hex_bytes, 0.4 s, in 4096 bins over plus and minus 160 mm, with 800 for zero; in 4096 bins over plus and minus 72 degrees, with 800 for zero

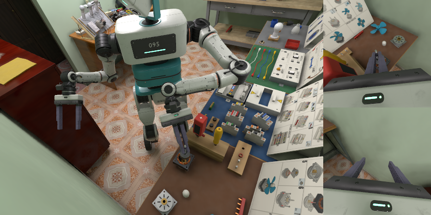R -545 655 480, -5 64 -77, -100 0 7, 90. L 34 639 317, 21 68 -70, -96 1 -28, 10. Base. Camera 759, -7 75 66, 100 10 0

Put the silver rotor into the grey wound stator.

8008008008008008004CA76882E894800800800FFE800800800
